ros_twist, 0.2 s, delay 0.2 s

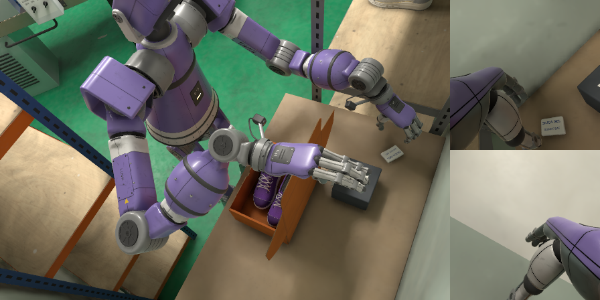R 544 -172 456, 78 10 -61, 61 0 79, 96, tips 16 -12 123, 21 106 124, 4 106 125, -12 107 122. L 603 165 125, 8 4 -100, -98 20 -7, 64, tips 15 -7 125, 21 -86 125, 4 -86 125, -12 -87 122. Base. Camera 599 -433 1063, -41 32 -85, 85 48 -23

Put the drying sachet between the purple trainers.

right_twist: {linear: {x: 0.000, y: 0.000, z: 0.000}, angular: {x: 0.00, y: 0.00, z: 0.00}}
right_gripper: {position: 0.096}
right_thumb: {thumb_x: 0.000, thumb_y: 0.000, thumb_z: 0.000}
right_index: {index_x: 0.000, index_y: 0.000, index_z: 0.000}
right_middle: {middle_x: 0.000, middle_y: 0.000, middle_z: 0.000}
right_ring: {ring_x: 0.000, ring_y: 0.000, ring_z: 0.000}
left_twist: {linear: {x: 0.021, y: -0.002, z: -0.148}, angular: {x: 0.07, y: 0.12, z: -0.43}}
left_gripper: {position: 0.064}
left_thumb: {thumb_x: 0.000, thumb_y: 0.000, thumb_z: 0.000}
left_index: {index_x: 0.000, index_y: 0.000, index_z: 0.000}
left_middle: {middle_x: 0.000, middle_y: 0.000, middle_z: 0.000}
left_ring: {ring_x: 0.000, ring_y: 0.000, ring_z: 0.000}
cmd_vel: {linear: {x: 0.000, y: 0.000}, angular: {z: 0.00}}
